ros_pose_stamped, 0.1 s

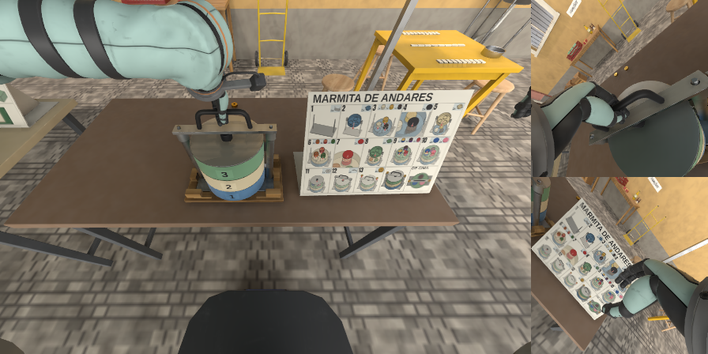R 399 -413 336, 0 1 -100, 99 17 0, 42, tips 13 12 105, 17 66 105, 3 67 105. L 524 97 244, -2 0 -100, -96 -27 2, 0, tips 12 -42 102, 18 -41 104, 4 -37 103. Base. Head 0 43. Camera 181 -1 505, 57 0 -82, 0 -100 0
right_pose: {position: {x: 0.3992, y: -0.4129, z: 0.3361}, orientation: {x: -0.645, y: -0.764, z: -0.001, w: 0.004}}
right_gripper: {position: 0.0422}
right_thumb: {thumb_x: 0.0125, thumb_y: 0.0119, thumb_z: 0.1045}
right_index: {index_x: 0.0173, index_y: 0.0663, index_z: 0.1055}
right_middle: {middle_x: 0.0030, middle_y: 0.0670, middle_z: 0.1052}
left_pose: {position: {x: 0.5237, y: 0.0966, z: 0.2436}, orientation: {x: 0.795, y: -0.606, z: -0.006, w: 0.007}}
left_gripper: {position: 0.0000}
left_thumb: {thumb_x: 0.0121, thumb_y: -0.0418, thumb_z: 0.1023}
left_index: {index_x: 0.0184, index_y: -0.0411, index_z: 0.1041}
left_middle: {middle_x: 0.0037, middle_y: -0.0369, middle_z: 0.1034}
base: {forward: 0.0000, left: 0.0000, turn_left: 0.000}
head: {pan: 0.000, tilt: 0.750}

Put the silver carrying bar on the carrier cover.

right_pose: {position: {x: 0.3992, y: -0.4128, z: 0.3362}, orientation: {x: -0.645, y: -0.764, z: -0.001, w: 0.004}}
right_gripper: {position: 0.0424}
right_thumb: {thumb_x: 0.0126, thumb_y: 0.0111, thumb_z: 0.1045}
right_index: {index_x: 0.0172, index_y: 0.0663, index_z: 0.1054}
left_pose: {position: {x: 0.5229, y: 0.0965, z: 0.2411}, orientation: {x: 0.795, y: -0.606, z: -0.006, w: 0.007}}
left_thumb: {thumb_x: 0.0170, thumb_y: -0.0618, thumb_z: 0.0912}
left_index: {index_x: 0.0159, index_y: -0.0260, index_z: 0.0962}
left_middle: {middle_x: 0.0046, middle_y: -0.0264, middle_z: 0.0961}
base: {forward: -0.0001, left: 0.0000, turn_left: 0.000}
